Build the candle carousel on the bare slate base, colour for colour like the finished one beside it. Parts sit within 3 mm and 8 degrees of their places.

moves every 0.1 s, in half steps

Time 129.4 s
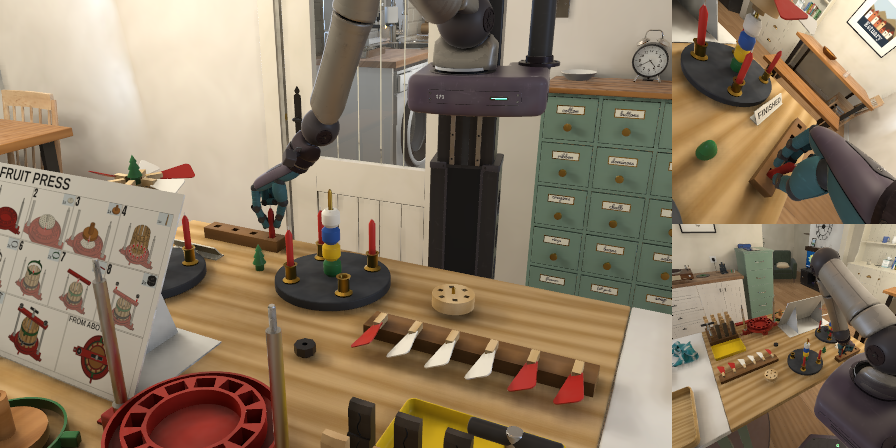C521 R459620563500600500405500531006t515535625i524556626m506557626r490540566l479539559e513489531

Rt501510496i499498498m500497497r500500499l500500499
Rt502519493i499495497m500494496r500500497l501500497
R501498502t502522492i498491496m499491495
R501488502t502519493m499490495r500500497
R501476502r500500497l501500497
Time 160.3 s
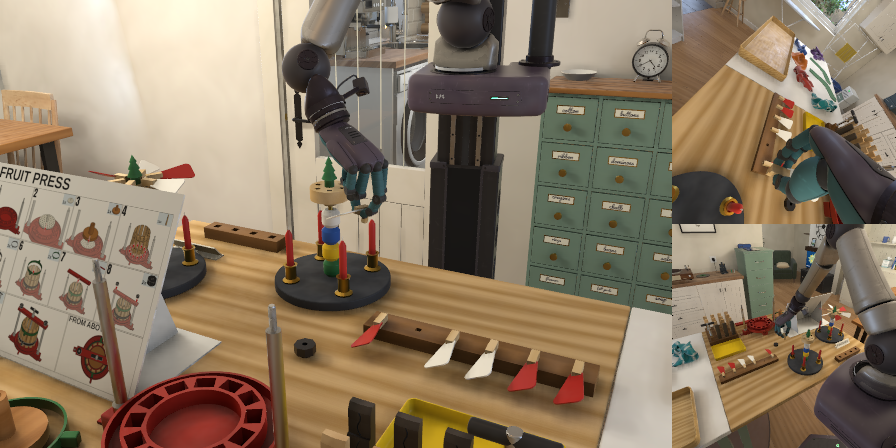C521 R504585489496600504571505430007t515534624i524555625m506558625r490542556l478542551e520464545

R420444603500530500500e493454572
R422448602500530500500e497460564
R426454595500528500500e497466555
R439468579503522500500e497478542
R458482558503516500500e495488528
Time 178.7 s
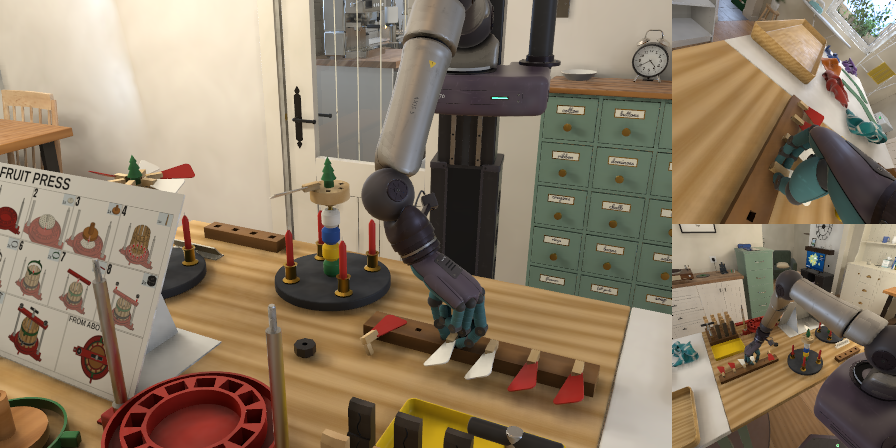C521 R537627455495600503587506451009t515536623i523560624m506561624r490541564l479540557e539504512

Rt501512496i499495499m500493498r500500497l500500498
Ri499494498r500500497l500500498
Rt502512496l500500498
Rm499493497r500500497l500501498
hold
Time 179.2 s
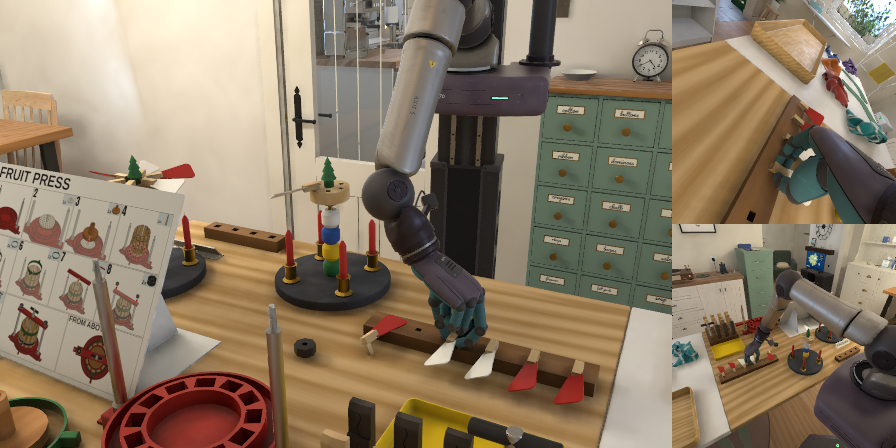C521 R538627455495600503587506451008t515536623i523559624m506561624r490540560l479540554e539504512

R498496504t501513496r500501497l500501498
R498486504
R500474503
R500462503500502500500r499501499l500501498
R498454504500514500500
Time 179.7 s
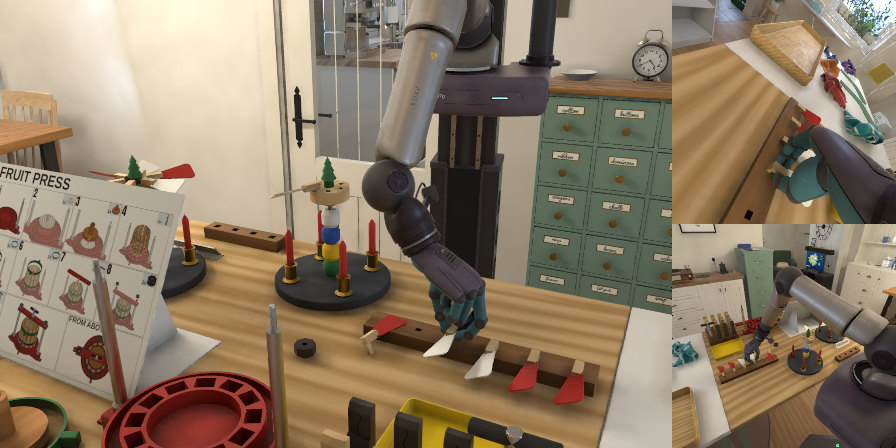C521 R537623456495600503587506451008t515536623i523559624m506560624r490541557l478542552e540501513

R494452508500532500500
R492454512500552500500r500501499
R489460518500568500500e495432528
R487464519500578500500e492434531
R487470519500582500500e489438533
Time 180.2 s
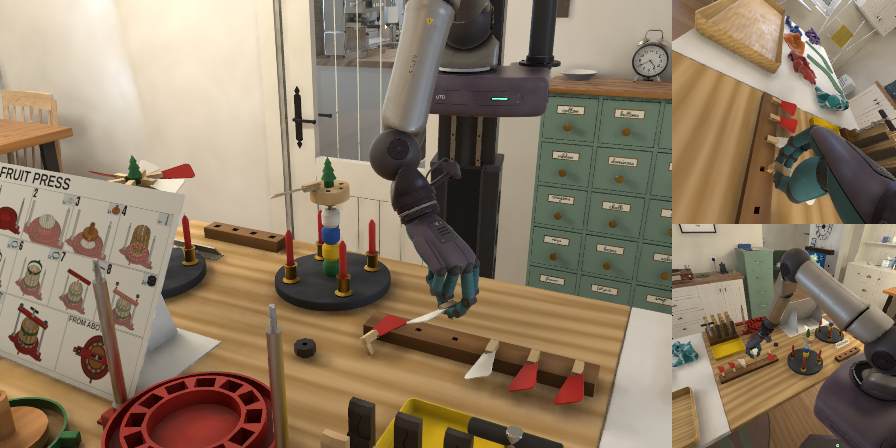C521 R535614458496600505559506419007t515537623i523559624m506560624r490542556l478542551e540488517

R487472519500582500500
R487476519500580500500
R487480522501578502500e519460516
R488482523503580500500e570468498
R488482523501582502500e616476484
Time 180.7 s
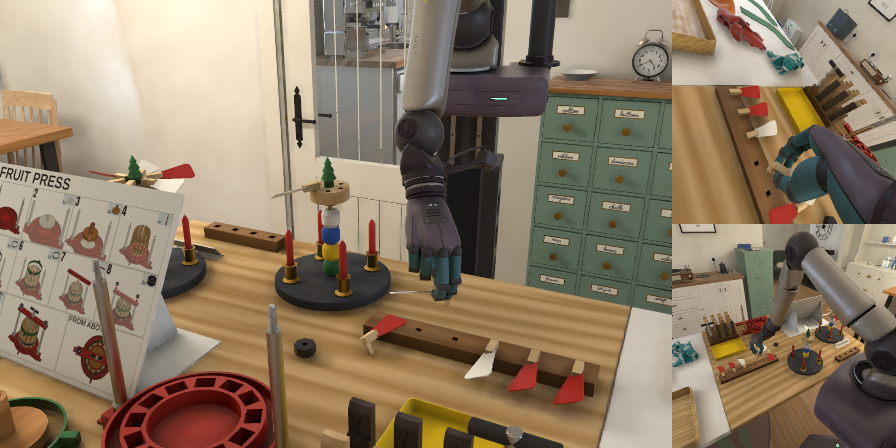C521 R533610462500600507504507400007t515537623i523559624m506560624r490542556l478542551e542478522

R489480520500584500500e637486482
R487478519498584501500e641496486
R486480517498584501500
R486482517498584501500
R487482516498584501500
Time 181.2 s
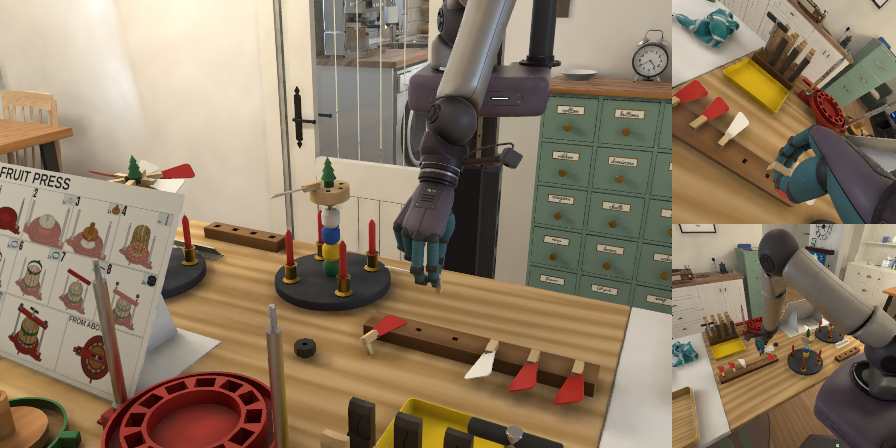C521 R531606466504600506446507416007t515537623i523559624m506560624r490542556l478542551e569476520

R486482517498586501500
R486482517498586501500
R489484518498584501500
R489484518500584503500
R487486519501584502500
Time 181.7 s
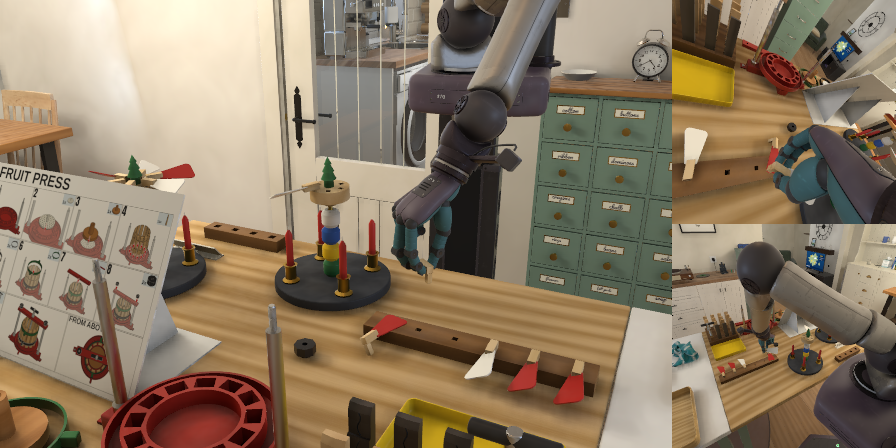C521 R528603470506600502407506463007t515537623i523559624m506560624r490542556l478542551e589481521

R487484519500584500500
R486484520500584500500
R487484522500584500500e511528491
R487484522501584502500e500528487
R486484523501584502500
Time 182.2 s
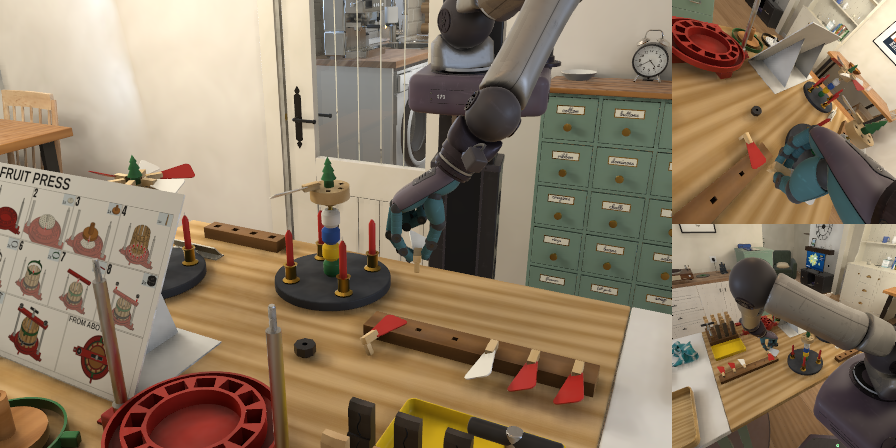C521 R526600473506600498403506524007t515537623i523559624m506560624r490542556l478542551e594487520

R484484524500584500500
R483484526500584500500
R484484527500582500500
R484482527500582500500
R484480527500584500500
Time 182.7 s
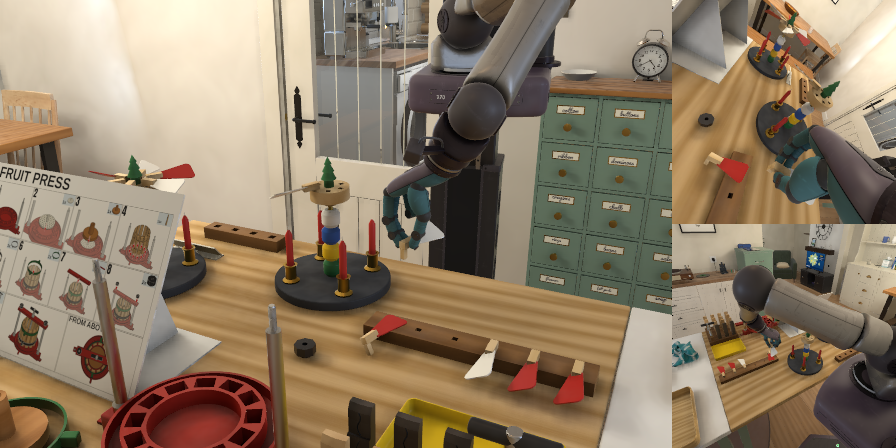C521 R522597478503600495435506576007t515537623i523559624m506560624r490542556l478542551e589492516

R482480528500584500500
R481478530500584497500
R479476534500584497500
R478474535499584498500
R476472539500582500500
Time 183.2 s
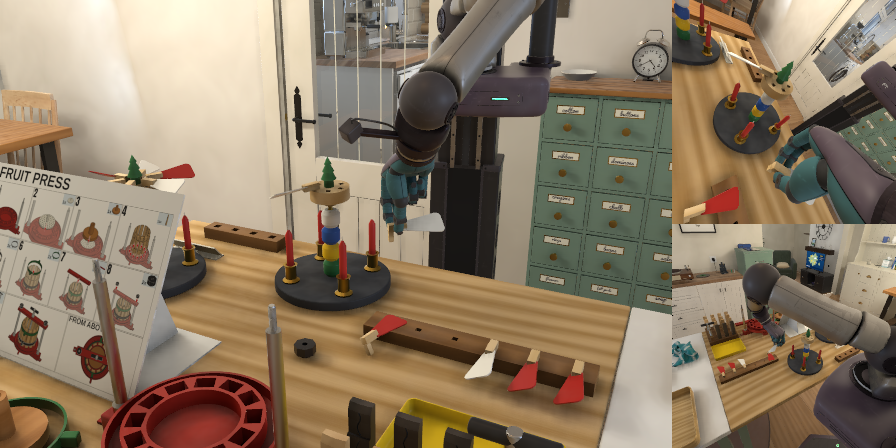C521 R518592484500600494491506599007t515537623i523559624m506560624r490542556l478542551e578493513

R473468545500582500500
R468462552500582500500
R460454564499578498500
R449444579499562498500
R441436591499542498500
